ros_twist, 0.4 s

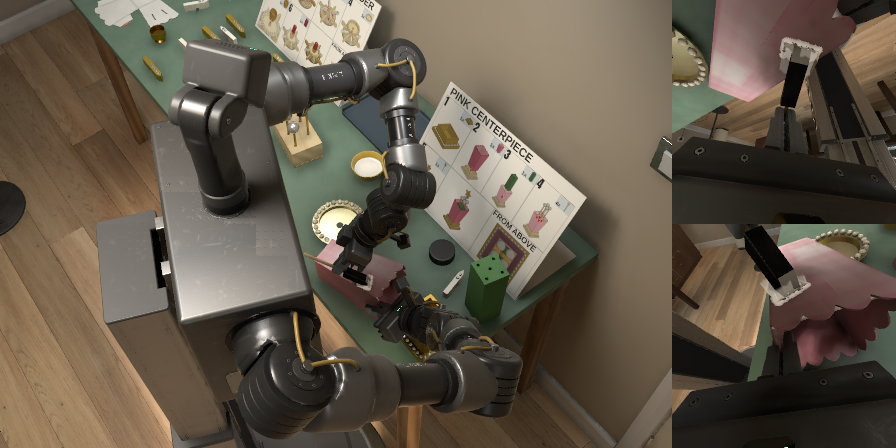R 281 123 46, -47 68 -56, 82 58 0, 2. L 225 186 142, -50 5 -86, -37 -91 16, 3. Base. Camera 91 -679 1565, 9 56 -82, 97 -24 -6

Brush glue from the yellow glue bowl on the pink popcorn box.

right_twist: {linear: {x: 0.000, y: 0.000, z: 0.000}, angular: {x: 0.00, y: 0.00, z: 0.00}}
right_gripper: {position: 0.000}
left_twist: {linear: {x: 0.043, y: -0.063, z: 0.011}, angular: {x: 0.01, y: 0.00, z: 0.01}}
left_gripper: {position: 0.000}
cmd_vel: {linear: {x: 0.000, y: 0.000}, angular: {z: 0.000}}
